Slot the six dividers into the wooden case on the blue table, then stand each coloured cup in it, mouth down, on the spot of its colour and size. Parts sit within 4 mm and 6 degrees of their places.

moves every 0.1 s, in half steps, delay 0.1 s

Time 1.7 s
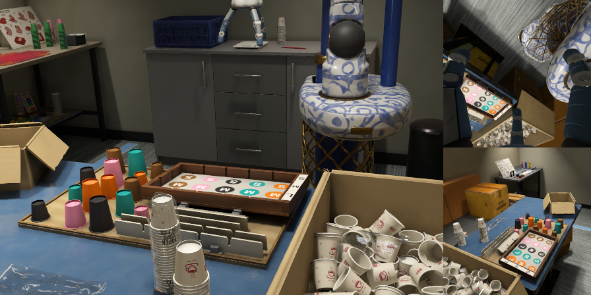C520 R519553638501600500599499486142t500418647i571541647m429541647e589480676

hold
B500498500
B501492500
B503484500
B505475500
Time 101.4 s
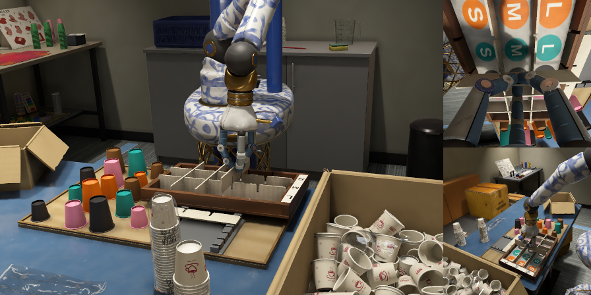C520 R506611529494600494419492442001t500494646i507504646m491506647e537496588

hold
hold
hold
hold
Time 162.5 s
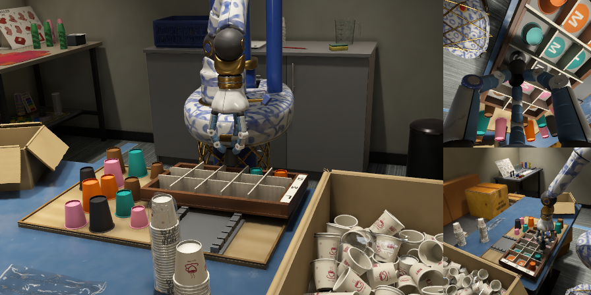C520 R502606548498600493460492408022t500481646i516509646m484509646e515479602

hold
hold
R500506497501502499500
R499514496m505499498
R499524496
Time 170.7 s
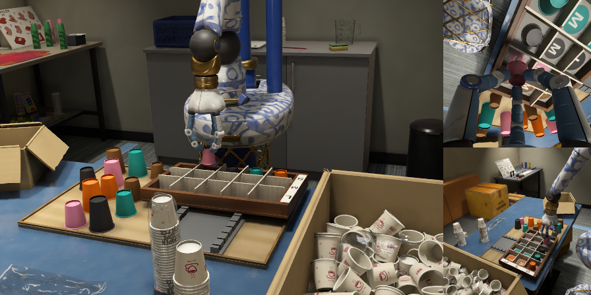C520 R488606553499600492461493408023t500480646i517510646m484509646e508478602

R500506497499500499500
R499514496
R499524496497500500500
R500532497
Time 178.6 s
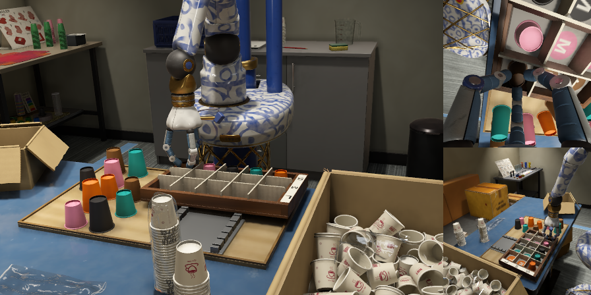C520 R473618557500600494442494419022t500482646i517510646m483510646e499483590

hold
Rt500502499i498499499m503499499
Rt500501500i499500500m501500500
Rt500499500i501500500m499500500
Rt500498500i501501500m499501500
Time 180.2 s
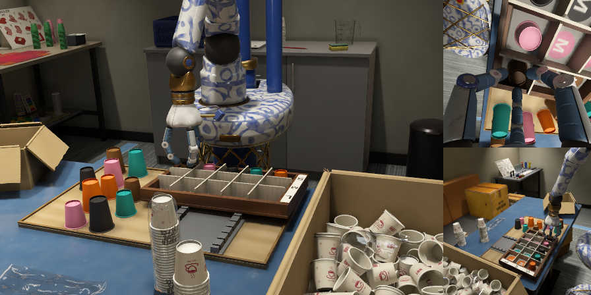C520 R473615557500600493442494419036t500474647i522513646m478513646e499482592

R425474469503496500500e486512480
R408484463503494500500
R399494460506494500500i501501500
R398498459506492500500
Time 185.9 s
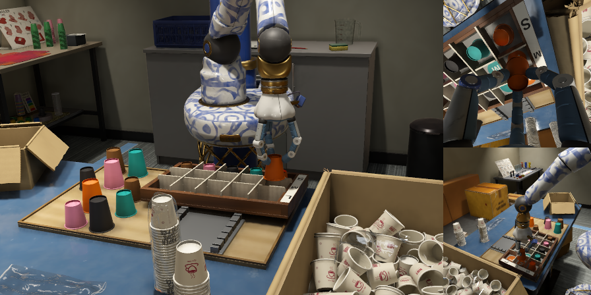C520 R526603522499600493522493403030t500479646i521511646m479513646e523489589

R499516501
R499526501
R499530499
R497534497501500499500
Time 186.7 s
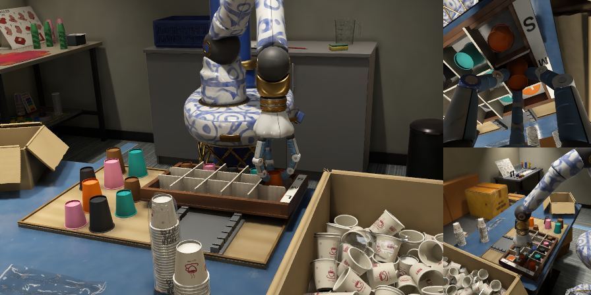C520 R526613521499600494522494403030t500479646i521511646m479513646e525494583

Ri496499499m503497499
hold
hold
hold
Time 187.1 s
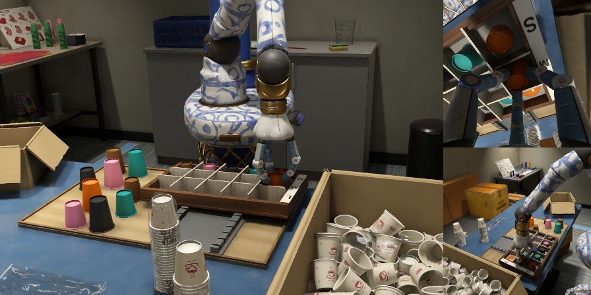C520 R526614521499600494522494403029t500479646i520511646m480512646e525494583

Rt500501500i498500500m501499500
Rt500499500i500499500m500501500
Ri501500500m499501500
Rt500498500i502501500m498501500
R500500500t500498500i502502500m498501500
Rt500498500i502502500m498501500
Rt500497500
hold
Rt500498500
Ri500501500
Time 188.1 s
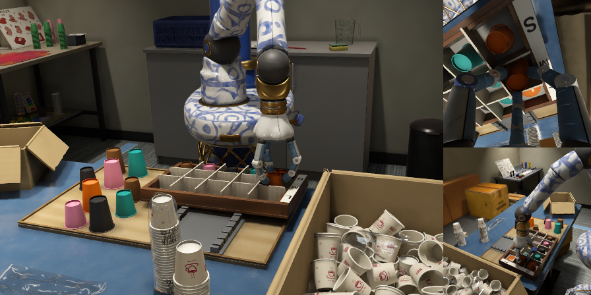C520 R526614521499600494522494403038t500473646i523514646m477514646e525494583

Rt500499500
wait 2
R500488500t500494500i505503500m495503500
R496474501t500492500i507504500m493504500
R479460501500498500500
R455454499500494500500
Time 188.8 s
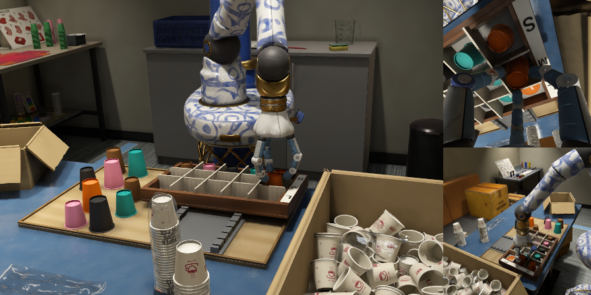C520 R526612521499600494522494403046t500468646i527515647m473516646e525493584

R422466496501486501500
R400484493501480501500
R389498489503476500500
R389504489504476502500
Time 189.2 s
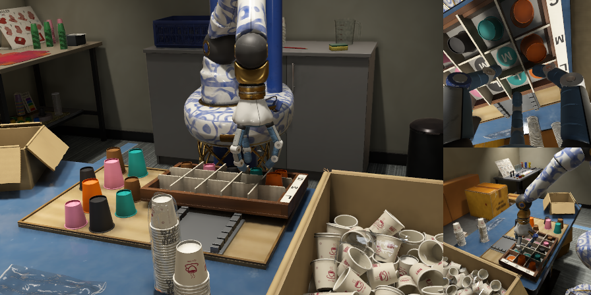C520 R511605520500600494531494405054t500465646i530518647m470518646e516489585

R389506489504474502500
R389506489503474500500
R389508489501474501500
R389508489501474501500e450520476
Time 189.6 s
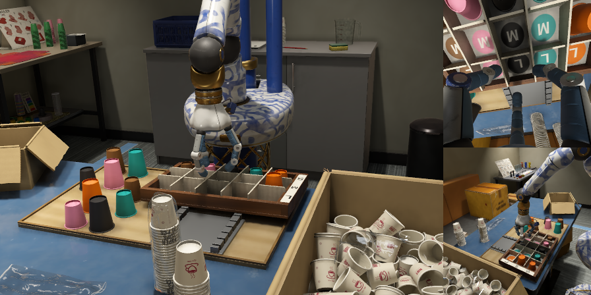C520 R485606518501600497550497413054t500465646i530518647m470518646e500491579

R390508491503474503500e448522477
R390508491504474502500e443524477
R389508489503474500500e438528478
R391510490501476501500
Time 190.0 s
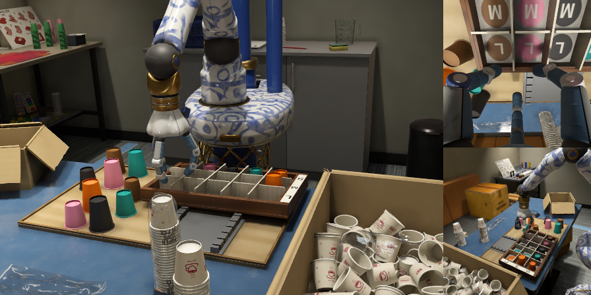C520 R462608516501600499566499424054t500465646i530518647m470518646e488497574

R401512491501480501500
R417514493501486501500
R442516494
R468516498499498501500
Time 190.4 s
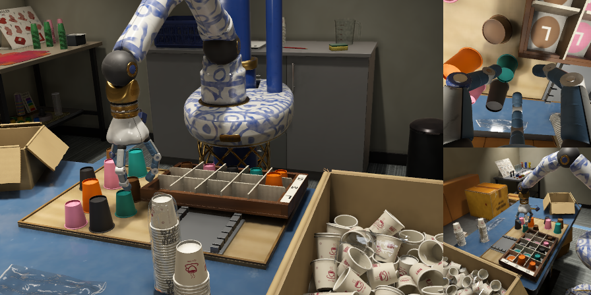C520 R444610514501600501575500433054t500465646i530518647m470518646e479502571

R487510498
hold
hold
hold
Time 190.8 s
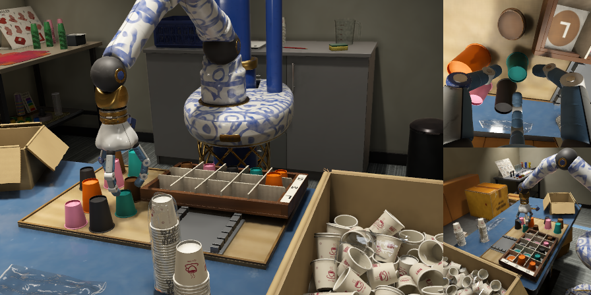C520 R440612514500600500575500434054t500465646i530518647m470518646e477505570

R500504500t500502500i498499500m502499500
R500510500t500504500i496497500m504498500
R500520500t500504500
R500524500t500504500i496497500m503498500
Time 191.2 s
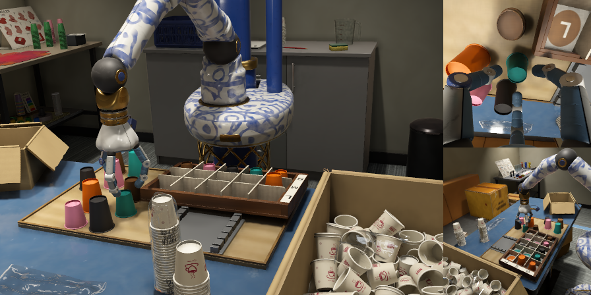C520 R440613514500600500575500434051t500466646i529517647m471517646e476505570

R500522500t500504500i496498500m503498500
R500516500t500504500i496498500m503498500
Rt500504500i496498500m503498500
R500502500t500504500i496498500m503498500
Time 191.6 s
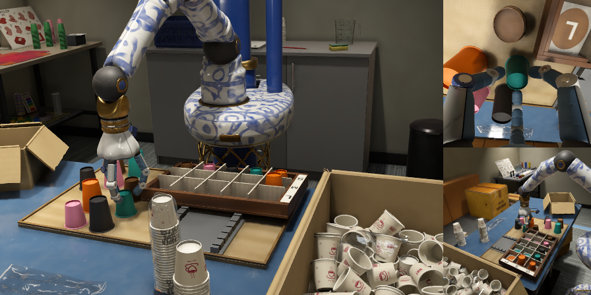C520 R440618514500600500575500434041t500472646i524514647m475515646e476507568

Rt500504500i496498500m503498500
Rt500504500i496498500m503498500
Rt500504500i496498500m503498500
Rt500501500i498499499m502499500
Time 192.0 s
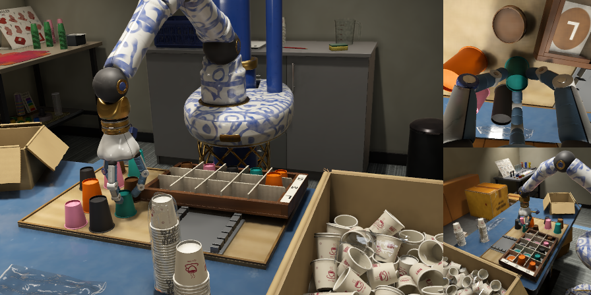C520 R440618513500600500575500434033t500476647i520512647m478513646e476507568

R500498500t500502499i496497498m504498499
R500486500m504498498
R501472501
R508446503
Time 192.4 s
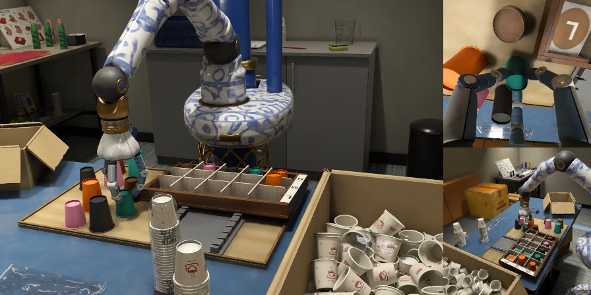C520 R440617513500600500575500434032t500476647i520511647m478513647e476507568

R521426505m503498499
R549422509499498501500t500503499i496498498
R580436515
R600458519497498500500
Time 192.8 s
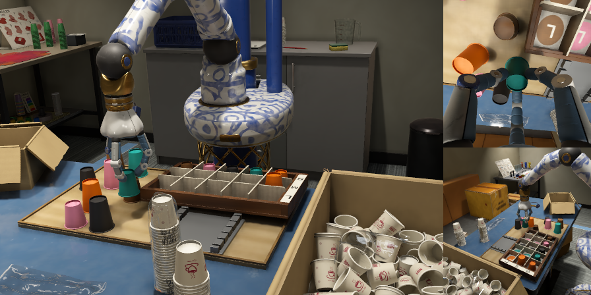C520 R445604515500600499575500434031t500476646i520511646m479512646e480498574

R610480520497498500500
R614496522497496500500
R615502521i498499499e556474527
R614502522497498500500e554480526
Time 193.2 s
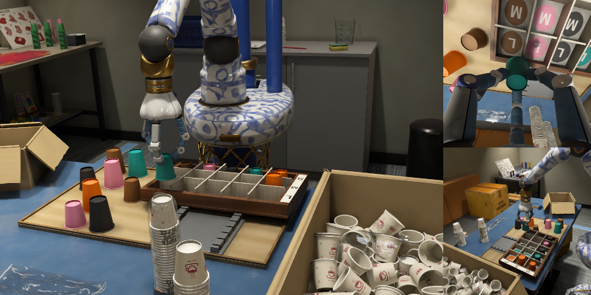C520 R467598519499600496577499436031t500476646i519511646m478512646e492489583

R614502522497498500500
R614504522497498500500
R613506521497498500500
R603508519
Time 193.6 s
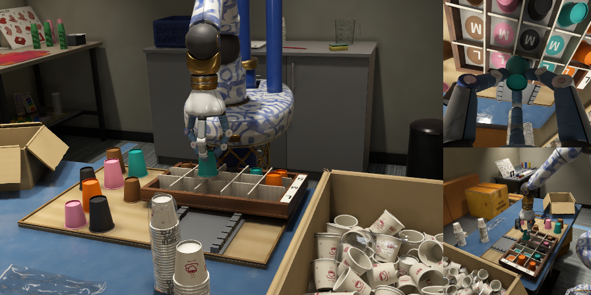C520 R494599524498600494578497437031t500476646i520511646m478512646e505484590

R590510517499498499500
R563514512
R537516507
R516510502
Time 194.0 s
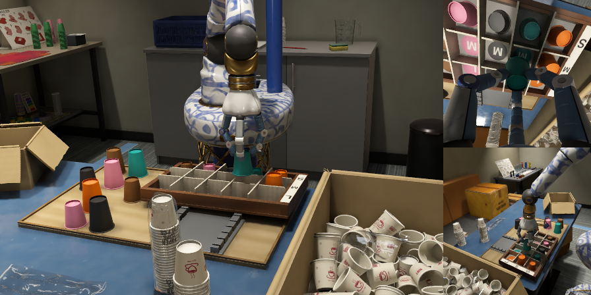C520 R510601527498600493578497438031t500476646i520512646m478512646e510484591

hold
hold
hold
R500506500500500503500
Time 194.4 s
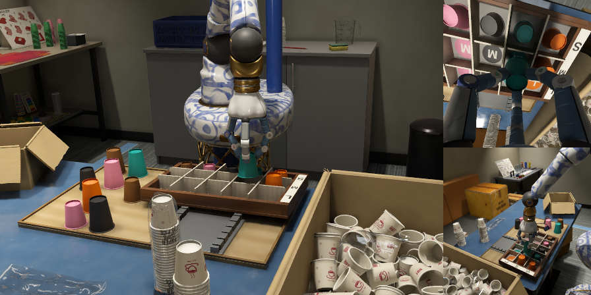C520 R512603527499600493578497438031t500477646i520512646m479512646e510484590

R500516500i498497499m503499499
R499526499500500503500
R499532499
R499534499
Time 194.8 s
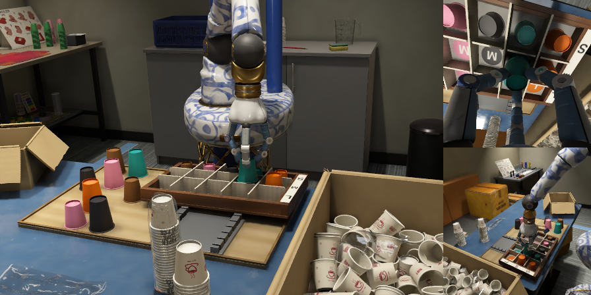C520 R511607527497600493578498438031t500477646i520511646m479512646e511486589

R500534497
R500528497
R499520499
R499510501
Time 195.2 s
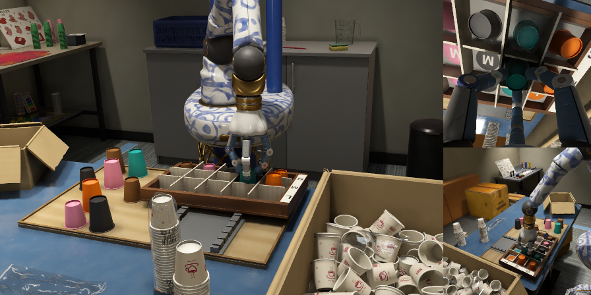C520 R511613526497600493578498438031t500477646i520511646m479512646e512489584

hold
R500500500i497499500
hold
Rt500502499m502499499
Rt500501500i499500500m501500500
Rt500499500i501500499m499500500
Rt500498500i502501499m499501500
Rt500498500i502501500m498501500
Rt500498500i502501500m498501500
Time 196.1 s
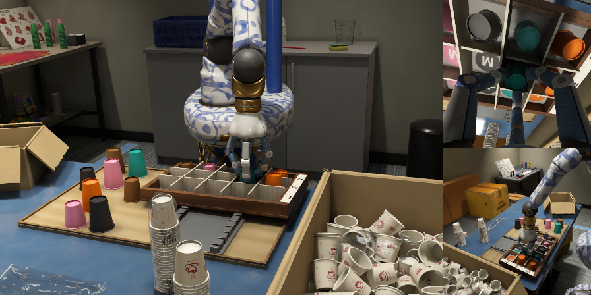C520 R511614527497600493578498438033t500475646i521511646m478513646e512490583

Rt500498500i502501500
Rt500498500i502502500
hold
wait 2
R500488500t500494500i505503500m495503500
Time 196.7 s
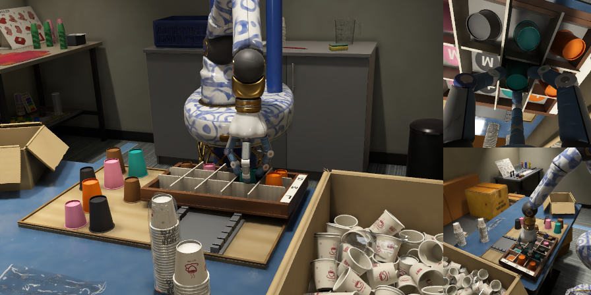C520 R511614527497600493578498438039t500472646i524513646m476514646e512490583

R497476503t500493500i507504500m493504500
R477468508500498500500
R453466514t500497500
R423474520501496501500
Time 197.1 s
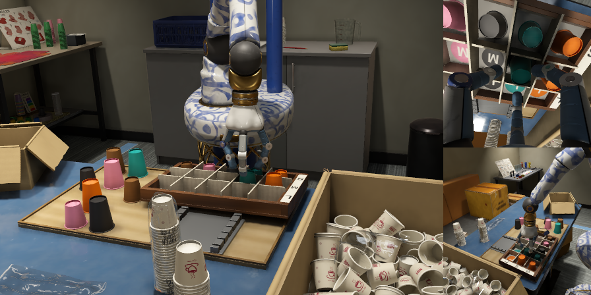C520 R508609528497600492579498439052t500466647i530517646m470517646e511487586

R404484524503492500500
R396494526503488500500e453490508
R395498525503488500500e456494506
R395498525503488500500
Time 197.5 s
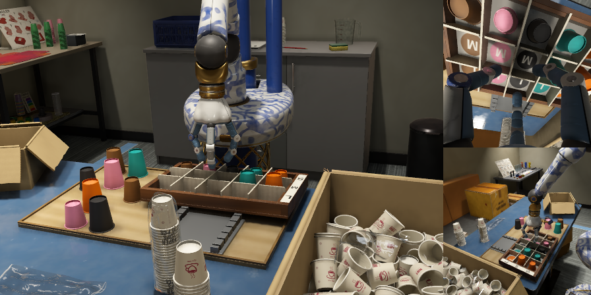C520 R489606533497600493583498444054t500465647i531517646m470518646e502484590

R395498525503488500500
R395500525503488500500
R395500525503488500500
R395500525503488500500
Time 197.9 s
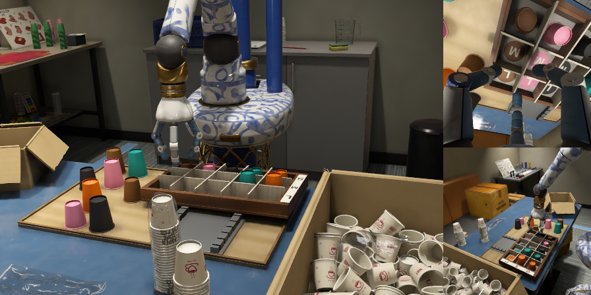C520 R467606538499600495587499451054t500465647i531517646m469518646e491483591

R395498525504488502500
R395498525504488502500
R396500526503488500500
R396500526503488500500
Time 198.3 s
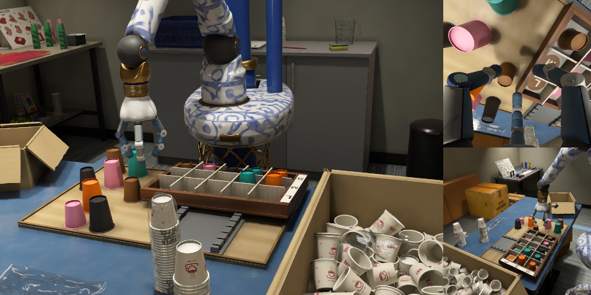C520 R445606543499600498591500459054t500465647i531517646m469518646e480485591

R396500526503488500500
R395502525503488500500e451524494
R397508525503490500500
R410516521501492501500
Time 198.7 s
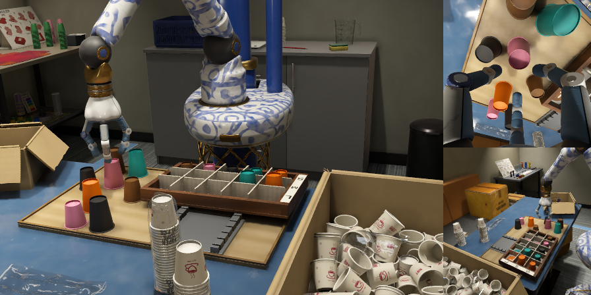C520 R423606548501600499595499467054t500465647i531517646m469518646e468489591

R427524519
R453524511499498501500
R477522505
R493514501
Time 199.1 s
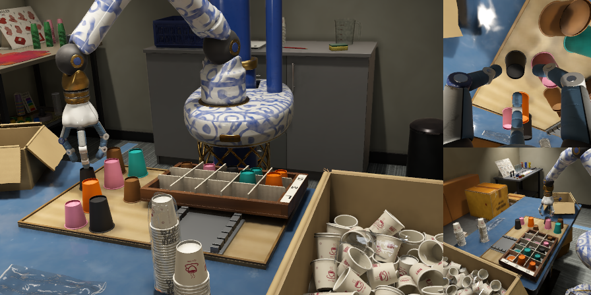C520 R410611551501600500596499470054t500465647i531517646m469518646e459495590

R499506501501500501500
hold
R501498499
Rt500503500i498499500m502499500
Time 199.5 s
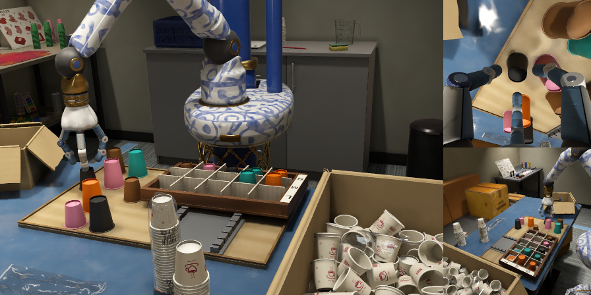C520 R409612552500600500596500471054t500465647i531517646m469518646e458497589

R500504500t500505500i496498500m504498500
R500512500
R501520501t500505500i496498500m504498500
R501524501t500505500i496498500m504498500
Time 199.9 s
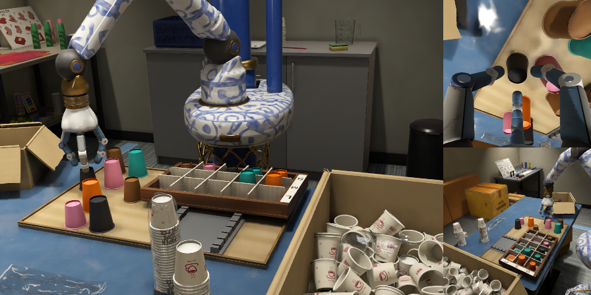C520 R409614551500600500596500471046t500470647i527516646m473516646e457497589

R500522500t500505500i496498500m504498500
R500516500t500505500i496498500m503498500
R500508500t500505500i496498500m503498500
Rt500505500i496498500m503498500
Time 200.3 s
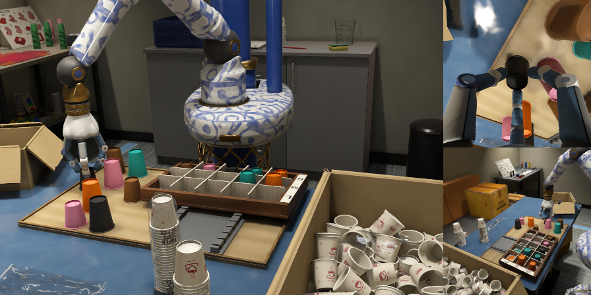C520 R409618551500600500596500471036t500476647i523513646m477514646e456499587

Rt500505500i496498500m503498500
Rt500501500i500500501m500499500
R500498500t500503498i496498498m504497498
R500488500
R500472500t500504499i495497498m505497499
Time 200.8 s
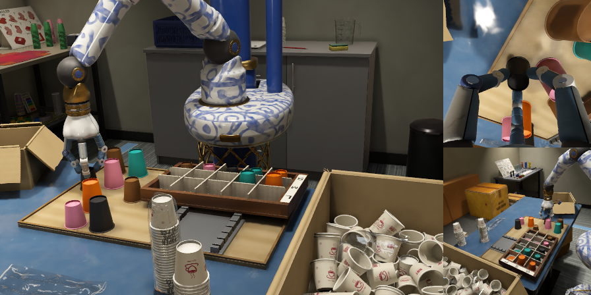C520 R409618552500600500596500470032t500478647i521513647m478513647e456499587

R500446500t500504499
R504424499
R527414494500502500500
R554422488500504500500
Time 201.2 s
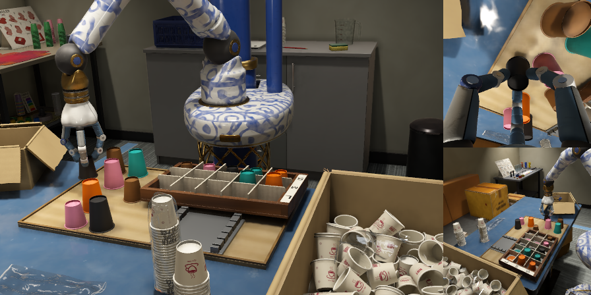C520 R410608551500600500596500470031t500479647i521512646m479512647e459494591

R584448481499508499500
R600474478497510500500
R610494477497512500500
R611502475499512499500
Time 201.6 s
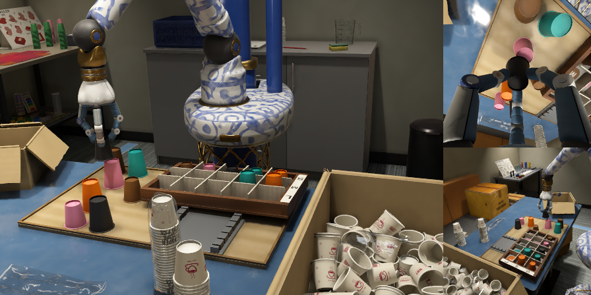C520 R425596548499600498594500466030t500479647i521512646m479512647e471485596

R611506475497512497500
R611506475496514498500
R613504477496514498500
R611506475497512500500e550492500
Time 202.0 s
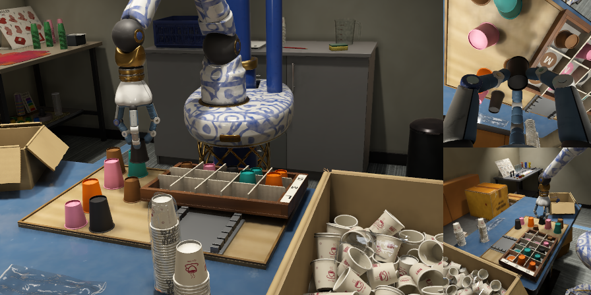C520 R448597543499600496590499457030t500479646i520512646m479512647e482481597

R611506475499512499500e548494496
R610506477497512497500
R610506477496512498500
R608506478497512500500i496497499m505498498
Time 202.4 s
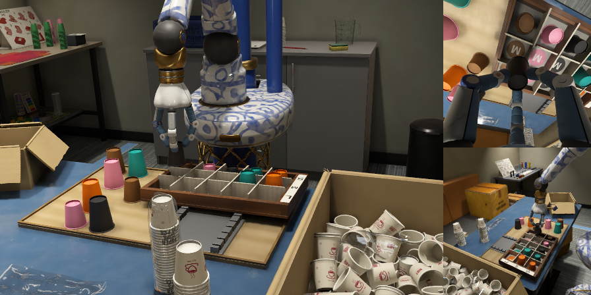C520 R472598538499600495586498449029t500480646i520512646m479512647e492480597

R603510478497510500500
R587514482499506499500
R558516486
R534516493499502499500
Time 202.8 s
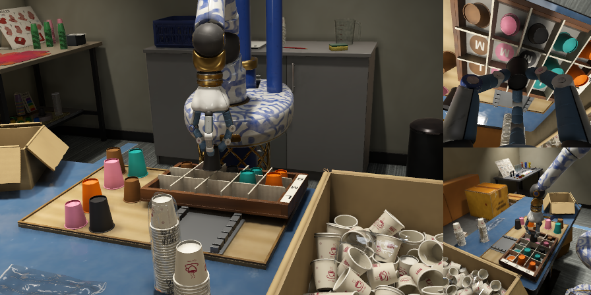C520 R493601534498600493582498443029t500480646i521511647m480512646e500481595

hold
R503502500
R500500500
hold
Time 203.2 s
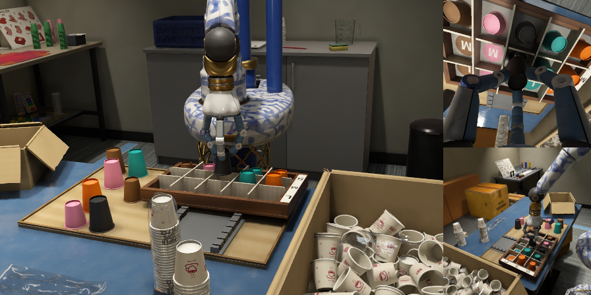C520 R497603533498600493581497442029t500480646i520511647m480512646e501482593

hold
R499506501
R497514500499498499500i495499498m503498498
R499526499
R499532499500500497500
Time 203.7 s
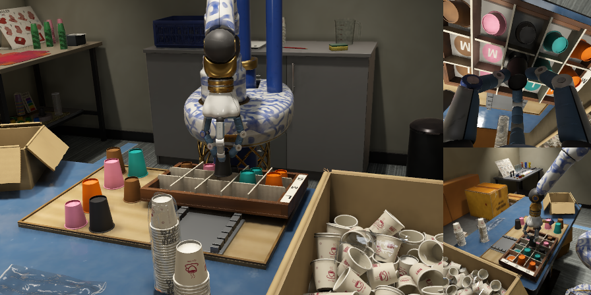C520 R497604533499600492582497443028t500480646i520511647m480512646e501482593

R500536497
R499534496
R500528497
R499520499
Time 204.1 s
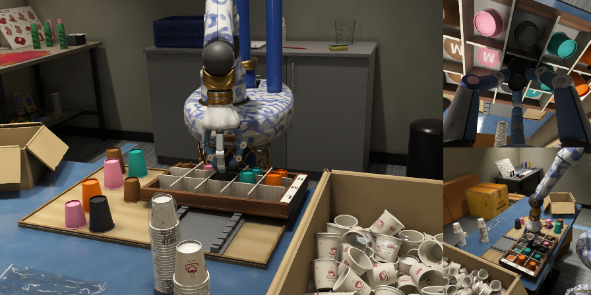C520 R497612532500600492582496443028t500480646i519511646m479512646e500486586

R499512501
hold
hold
Rt500502499i498499499m503499499
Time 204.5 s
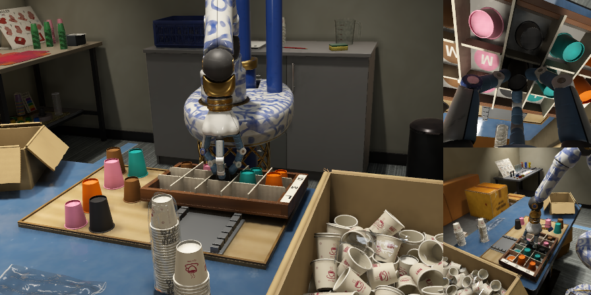C520 R497614532500600492582496443028t500480646i519511646m479512646e500487585

Rt500501500i499500500m501500500
Rt500499500i501500500m499500500
Rt500498500i501501500m499501500
Rt500498500i502501500m498501500
Rt500497500i502501500m498502500
Rt500497500i502501500m497502500
Rt500497500m498501500
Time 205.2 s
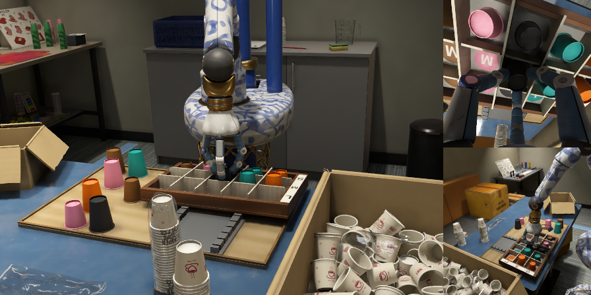C520 R497614532500600492582496443033t500478646i521512646m477513646e500487585

Rt500496500m499500500
Ri501501500m501499500
hold
hold
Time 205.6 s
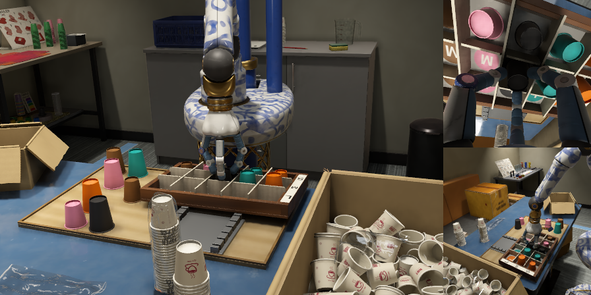C520 R497614532500600492582496443038t500473646i523513646m476514646e500487585

R500486500t500496500i504502500m497502500
R497474500t500492500i507504500m493504500
R479458495
R452452487
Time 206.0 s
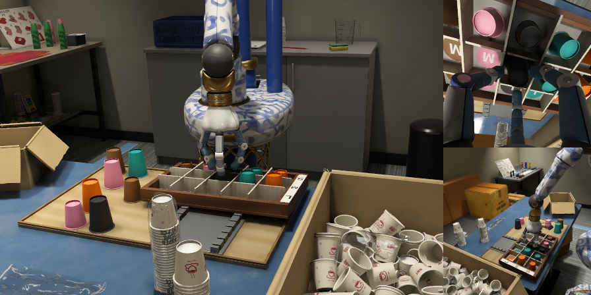C520 R496611532500600492582496443048t500468646i527516646m473516646e500485587

R424464475503500500500
R403480464
R394494460503500500500e463522469
R392500461503500500500e460528463
